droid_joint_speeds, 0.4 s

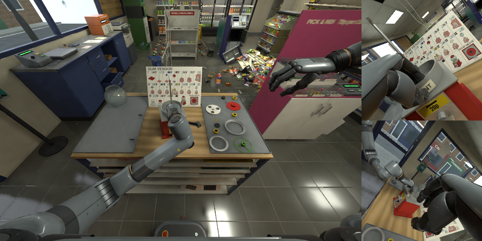R joints 31 66 15 88 122 -102 -48, 517 -360 393, 9 39 -92, 18 90 40, 33, tips 17 22 124, 26 71 125, 6 71 125, -13 40 67. L joints 27 14 -48 100 -33 -81 68, 615 33 173, 48 13 -87, -84 -19 -50, 1, tips 17 -39 122, 24 -58 124, 6 -56 125, -14 -43 56. Torso joints 755. Base. Head 0 46. Camera 130 -1 631, 70 0 -72, 0 -100 0

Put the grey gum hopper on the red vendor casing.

[0.00, 0.00, 0.00, 0.00, 0.00, 0.00, 0.00, 0.66, 0.000, 0.000, 0.000, 0.000, 0.000, 0.000, 0.000, 0.000, 0.000, 0.000, 0.000, 0.000, 0.00, 0.00, 0.01, 0.00, 0.01, 0.00, -0.01, 0.90, 0.000, 0.018, 0.002, 0.002, -0.018, 0.000, 0.000, -0.021, 0.000, 0.000, 0.003, 0.005, 0.000, 0.000, 0.000, 0.000, 0.00, 0.00]
